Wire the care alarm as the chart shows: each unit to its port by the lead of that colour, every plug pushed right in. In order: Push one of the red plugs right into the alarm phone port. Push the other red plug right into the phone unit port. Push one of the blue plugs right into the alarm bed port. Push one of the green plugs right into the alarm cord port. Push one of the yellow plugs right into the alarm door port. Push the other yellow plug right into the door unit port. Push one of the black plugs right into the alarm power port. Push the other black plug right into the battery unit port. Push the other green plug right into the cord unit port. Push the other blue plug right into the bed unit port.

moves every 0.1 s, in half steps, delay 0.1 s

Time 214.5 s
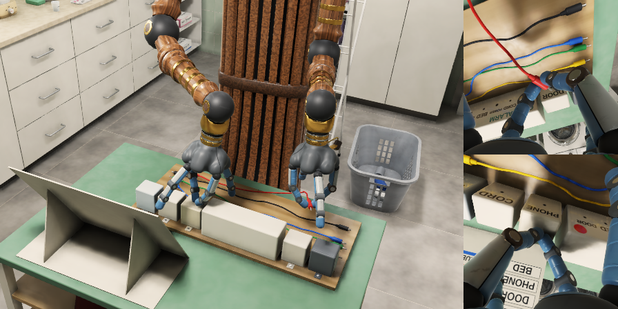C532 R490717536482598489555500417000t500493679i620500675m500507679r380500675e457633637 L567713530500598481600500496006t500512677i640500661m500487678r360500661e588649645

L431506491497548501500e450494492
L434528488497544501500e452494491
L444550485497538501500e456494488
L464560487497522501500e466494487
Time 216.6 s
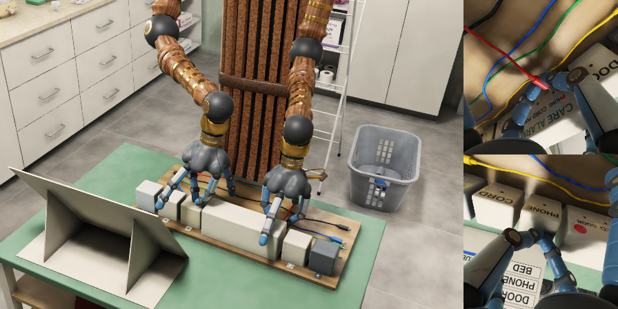C532 R490717536482598489555500417000t500493679i620500675m500507679r380500675e457633637 L548729526491598481590500456006t500512677i640500661m500487678r360500661e572647641

L495498496503506497500
L496498492508502495500
L494496487510500495500
L492496486
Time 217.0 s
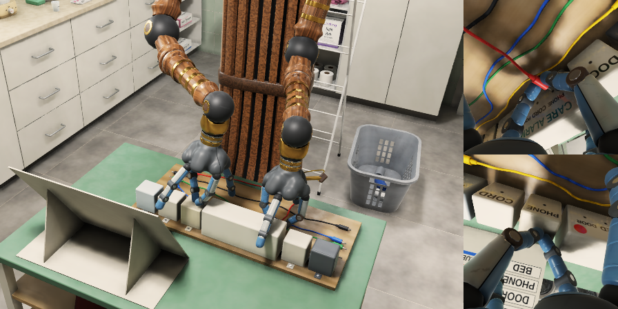C532 R490717536482598489555500417000t500493679i620500675m500507679r380500675e457633637 L548729525492599485588500453006t500512677i640500661m500487678r360500661e568646638

L495498492
hold
hold
L495500492
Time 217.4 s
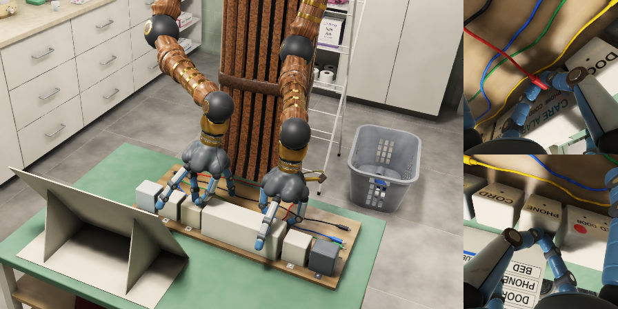C532 R490717536482598489555500417000t500493679i620500675m500507679r380500675e457633637 L547728523493599487588500453006t500513677i640500661m501487678r360500661e564644635

L490500486
L489498485
L488498487
R501524503 L487498484
